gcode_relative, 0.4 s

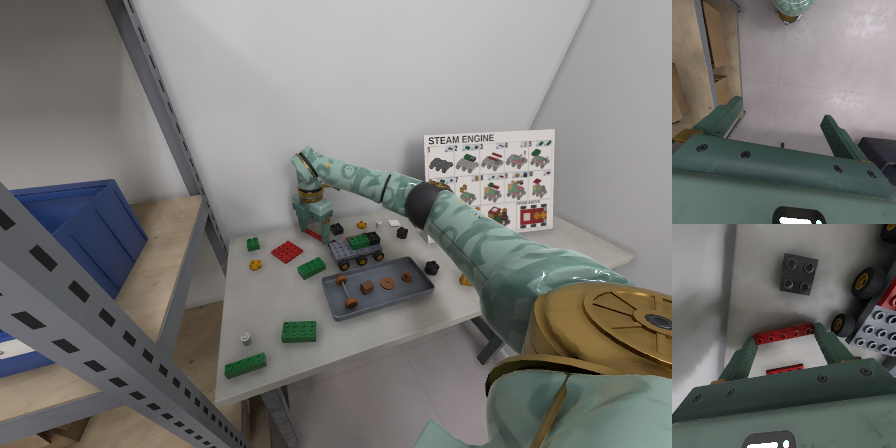R 633 -357 19, -1 0 -100, -99 -13 1, 79. L 225 463 152, 0 -1 -100, -86 50 0, 110. Base. Head -42 36. Camera 205 -59 429, 60 -54 -59, -67 -74 0

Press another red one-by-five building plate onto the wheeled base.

T1 G91 G1 X-28.1 Y-8.8 Z41.3 A0.1 B0.1 C13.0 S69.0
